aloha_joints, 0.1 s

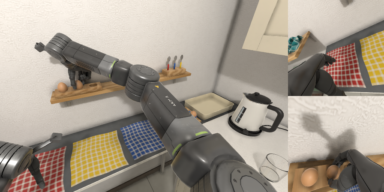R joints 102 26 -81 53 54 -93 84, 674 -293 338, 18 11 -98, 52 -86 0, 37, tips 15 18 125, 24 71 126, 6 70 126, -10 40 66, -21 39 59. L joints 52 3 -49 95 14 -103 50, 513 -17 135, 0 0 -100, -100 0 0, 96, tips 15 12 123, 21 -106 124, 4 -106 125, -13 -107 122, -28 -104 102. Torso joints 387. Base. Head -49 30. Camera 54 -70 603, 57 -65 -50, -75 -66 0
[0.915, 0.056, -0.847, 1.657, 0.241, -1.791, 0.877, 1.00, 0.015, 0.012, 0.123, 0.021, -0.106, 0.124, 0.004, -0.106, 0.125, -0.013, -0.107, 0.122, -0.028, -0.104, 0.102, 1.783, 0.452, -1.411, 0.924, 0.938, -1.621, 1.467, 0.39, 0.015, 0.018, 0.125, 0.024, 0.071, 0.126, 0.006, 0.070, 0.126, -0.010, 0.040, 0.066, -0.021, 0.039, 0.059, 0.387, 0.000, 0.000, 0.000, -0.851, 0.519]

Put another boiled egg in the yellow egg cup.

[0.915, 0.056, -0.847, 1.658, 0.241, -1.792, 0.877, 1.00, 0.015, 0.012, 0.123, 0.021, -0.106, 0.124, 0.004, -0.106, 0.125, -0.013, -0.107, 0.122, -0.028, -0.104, 0.102, 1.783, 0.452, -1.411, 0.925, 0.938, -1.621, 1.467, 0.23, 0.015, 0.021, 0.124, 0.024, 0.069, 0.125, 0.006, 0.067, 0.124, -0.010, 0.041, 0.066, -0.021, 0.039, 0.059, 0.387, 0.000, 0.000, 0.000, -0.851, 0.519]
